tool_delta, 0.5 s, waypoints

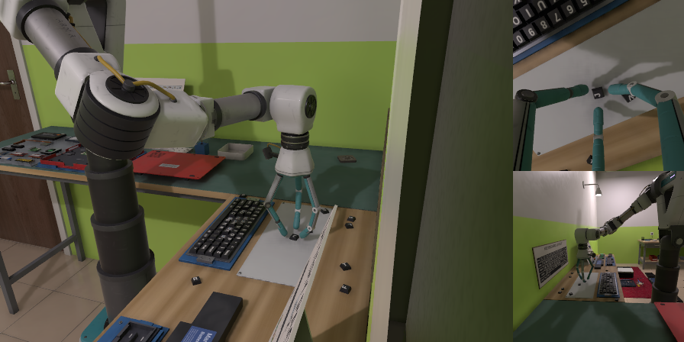R 76 451 772, 0 100 0, 97 0 25, 33, tips 0 -23 200, 20 11 200, -20 11 200. Base. Camera 474, -1 37 93, 100 3 0

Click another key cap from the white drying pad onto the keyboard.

R500499513500500498483t500509500i492496500m508496500
